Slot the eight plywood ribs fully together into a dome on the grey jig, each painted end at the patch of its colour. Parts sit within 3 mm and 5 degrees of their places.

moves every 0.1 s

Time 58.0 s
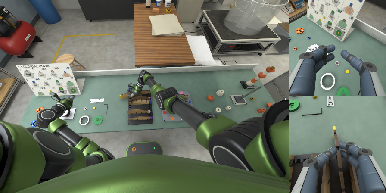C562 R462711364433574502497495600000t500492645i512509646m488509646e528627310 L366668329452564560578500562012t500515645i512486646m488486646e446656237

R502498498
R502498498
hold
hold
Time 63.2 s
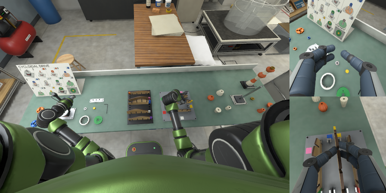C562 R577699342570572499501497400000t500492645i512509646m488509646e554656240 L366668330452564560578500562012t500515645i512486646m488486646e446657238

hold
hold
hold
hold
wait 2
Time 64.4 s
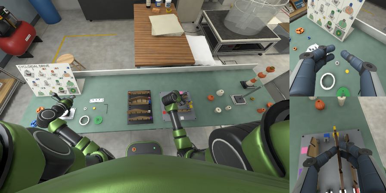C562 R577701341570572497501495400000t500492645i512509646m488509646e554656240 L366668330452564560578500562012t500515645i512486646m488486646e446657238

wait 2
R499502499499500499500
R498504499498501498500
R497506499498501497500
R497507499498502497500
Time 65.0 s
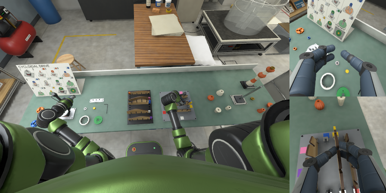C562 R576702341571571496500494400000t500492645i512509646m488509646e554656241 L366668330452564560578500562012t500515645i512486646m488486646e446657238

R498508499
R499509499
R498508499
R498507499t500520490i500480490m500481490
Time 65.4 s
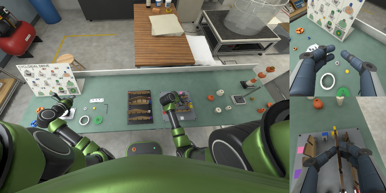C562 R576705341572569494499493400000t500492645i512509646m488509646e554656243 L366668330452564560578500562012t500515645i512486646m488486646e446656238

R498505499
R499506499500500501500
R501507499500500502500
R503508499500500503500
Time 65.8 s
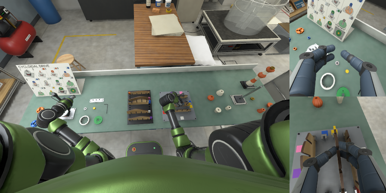C562 R575707341572570494499493400000t500492645i512508646m488508646e554657243 L366668330452564560578500562012t500515645i512486646m488486646e446657238

R504508499500500504500
R504509499500500504500
R503508499
R502506499500500502500
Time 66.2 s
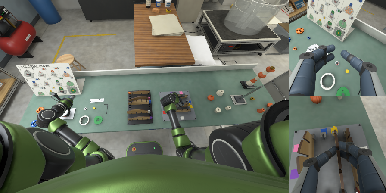C562 R576710341569572494499492400000t500492645i512508646m488508646e554656243 L366668330452564560578500562012t500515645i512486646m488486646e446656238

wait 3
Rt500516493i500485493m500485493
Rt500505498i500495498m500495498
Rt500499500i500501500m500501500
Rt500498500i500502500m500502500
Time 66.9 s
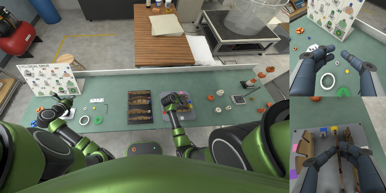C562 R576710341568573494499492400003t500490646i512510647m488510646e554656243 L366668330452564560578500562012t500515645i512486646m488486646e446656238

R501501499t500497500i500503500m500503500
Rt500496500i500504500m500504500
Rt500495500i500504500m500505500
Rm500502500
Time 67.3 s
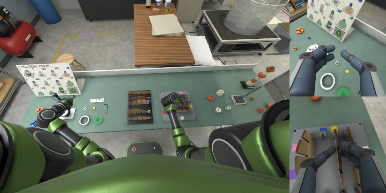C562 R577711341568573494499492400011t500486646i512514647m488514646e554656243 L366668330452564560578500562012t500515645i512486646m488486646e446656238

Rm500501500
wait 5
R500498499
R500492499
R500484499
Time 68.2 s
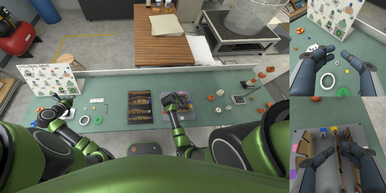C562 R577710341568573494499492400013t500484646i512515647m488514646e554656243 L366668330452564560578500562012t500515645i512486646m488486646e446656238

R499473499
R495464500
R481461501
R464462502
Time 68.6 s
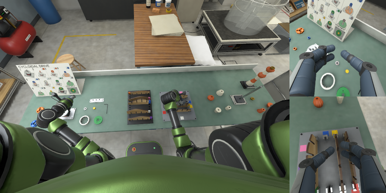C562 R574700341568573494499493400013t500484646i512515647m488514646e554656242 L366668330452564560578500562012t500515645i512486646m488486646e446657238

R444473503
R429484505500499500500
R419495505
R414501505501499501500
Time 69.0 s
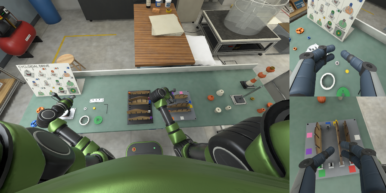C562 R552695343569573495500493400013t500484646i512515647m488514646e552657249 L366668330452564560578500562012t500515645i512486646m488486646e446656238

R412505505
R412506505
R412506505
R412506505501500501500
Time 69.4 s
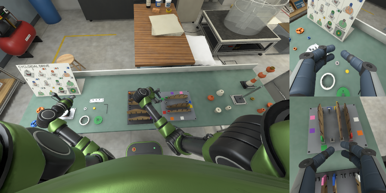C562 R525697345568573496500494400013t500484646i512515647m488514646e543655261 L366668330452564560578500562012t500515645i512486646m488486646e446656238

R413506505
R414506505
R422505505
R431504504
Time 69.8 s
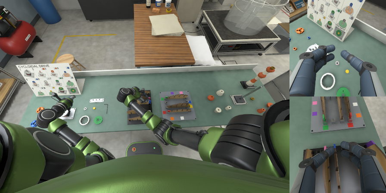C562 R499699347568573496501494400013t500484646i512515647m488514646e527649272 L366668330452564560578500562012t500515645i512486646m488486646e447656238

R446503502501499502500
R460502501
R477501500
R489500500500500501500
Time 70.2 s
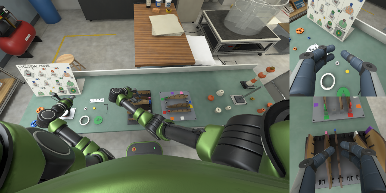C562 R487699348568574497501495400013t500484646i512515647m488514646e516643277 L366668330452564560578500562012t500515645i512486646m488486646e447656237

hold
hold
hold
hold
R501505499
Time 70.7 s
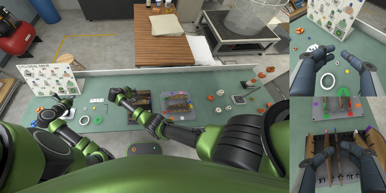C562 R486700348567574497501495400013t500484646i512515647m488514646e515642278 L366668330452564560578500562012t500515645i512486646m488486646e447656237

R501511499
R502515499
R502516499t500505500i500495500m500497500
R502515499m500496500
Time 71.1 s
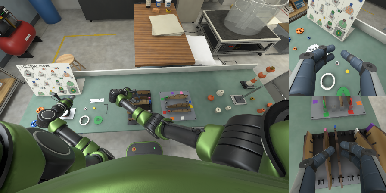C562 R486703348567574497501495400012t500485646i512514647m488514646e514642279 L366668330452564560578500562012t500515645i512486646m488486646e447656238

R501513499t500505500i500495500m500496500
R501509499t500505500i500494500m500496500
Rt500505500i500494500m500496500
Rt500500499i500499499m500495500
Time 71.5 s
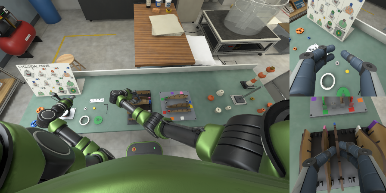C562 R486707348567574497501495400003t500489646i512510647m488510647e513641279 L366668330452564560578500562012t500515645i512486646m488486646e447656237

Rt500506497i500495497m500497498
Rt500515492i500488494m500490495
Rt500523487i500482491m500485492
Rt500524487i500481491m500483492
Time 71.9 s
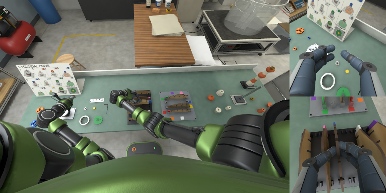C562 R486707348567574497501495400000t500492644i512509646m488509646e513641279 L366668330452564560578500562012t500515645i512486646m488486646e447656237

Rt500522488
R501498499m500483492
R501494499
R501488499
R501480499
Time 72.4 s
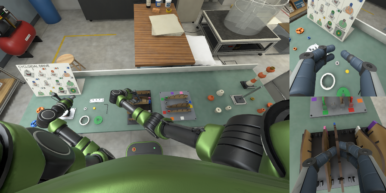C562 R486706348567574497501495400000t500492644i512509647m488509646e514641279 L366668330452564560578500562012t500515645i512486646m488486646e447656237

R504473499
R514467499
R527463500
R547469501500500501500
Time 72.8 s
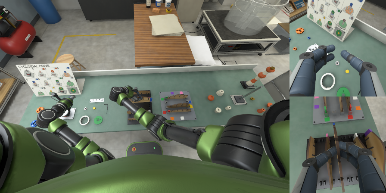C562 R490696348567574497501495400000t500492644i512509646m488509646e518644277 L366668330453564560578500562012t500515645i512486646m488486646e447656237

R564478501
R578490501500500501500
R585498502500500501500
R588504502500500501500
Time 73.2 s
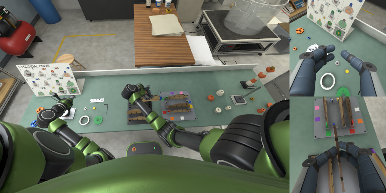C562 R513692349565576497501495400000t500492644i512509646m488509646e532651270 L366668330452564560578500562012t500515645i512486646m488486646e446656238

R589506502500500501500
R589507502
R589507502500500501500
R588507502
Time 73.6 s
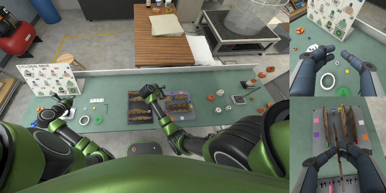C562 R540695351564577496501494400000t500492644i512509646m488509646e545655260 L366668330453564560578500562012t500515645i512486646m488486646e446656238

R586507501501500501500
R579506501
R570505501501500501500
R555504501
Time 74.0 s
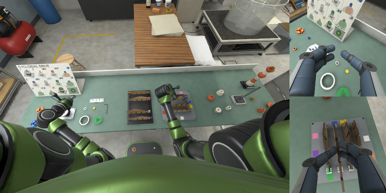C562 R564697351563578496501494400000t500492644i512509646m488509646e551656253 L366668330452564560578500562012t500515645i512486646m488486646e446657238

R541503500
R525501500t500521489i500480490m500482491
R513500499
hold
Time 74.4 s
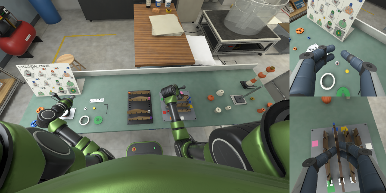C562 R572698352563578497501495400000t500492644i512508646m488509646e552656251 L366668330452564560578500562012t500515645i512486646m488486646e446656238

hold
hold
R499504499499501499500
R498508499498503499500
R498510500
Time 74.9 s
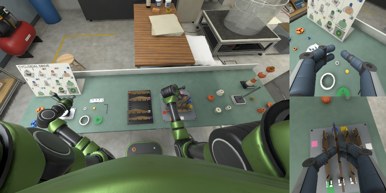C562 R572699352564577495500494400000t500492644i512508646m488509646e552656251 L366668330452564560578500562012t500515645i512486646m488486646e446657238

R499510500
R501508500
R502507499
R503506499
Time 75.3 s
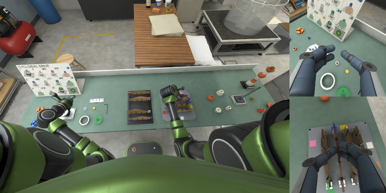C562 R572702352564577494499493400000t500492644i512508646m488509646e552656252 L366668330452564560578500562012t500515645i512486646m488486646e446656238

R502506498500500499500
R500507499500500498500
R497508499500500497500
R496509499500500496500
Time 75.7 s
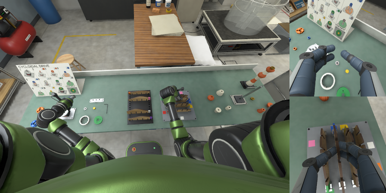C562 R572704352565576493498493400000t500492644i512508646m488509646e552656253 L366668330452564560578500562012t500515645i512486646m488486646e446657238

R496509499501500496500
R497508499
R498506499
hold
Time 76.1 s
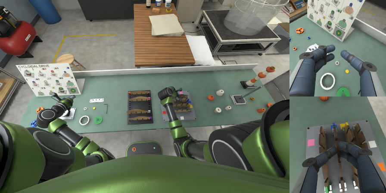C562 R571706352568574494498494400000t500492644i512508646m488509646e552656253 L366668330452564560578500562012t500515645i512486646m488486646e446656238

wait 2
Rt500516492i500485493m500486493
Rt500505498i500495498m500495498
Rt500499500i500501500m500501500
Rt500498500i500502500m500502500
Rt500497500i500503500m500503500
Rt500497500i500503500m500503500
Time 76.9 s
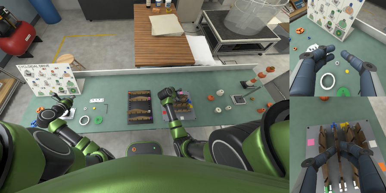C562 R571707352568573494498494400005t500489645i512511647m488511646e552656253 L366668330452564560578500562012t500515645i512486646m488486646e446656238

hold
Rt500498500i500503500
Rt500498500m500501500
Rm500501500
Rt500498501
R501500499
R501499499
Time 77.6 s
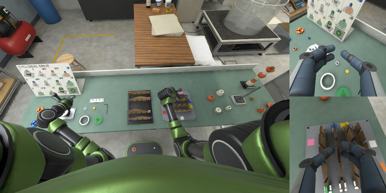C562 R571707352568573494498494400013t500484646i512515647m488514646e552656253 L366668330452564560578500562012t500515645i512486646m488486646e446656238

R501492499
R500484499
R495474499
R486469500
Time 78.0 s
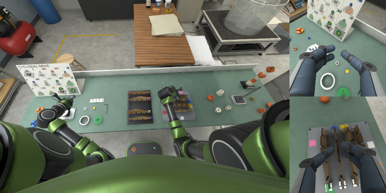C562 R570702352568574494498494400013t500484646i512515647m488514646e552656253 L366668330452564560578500562012t500515645i512486646m488486646e446656238

R469474501
R451483502
R432494504500499500500
R420501504
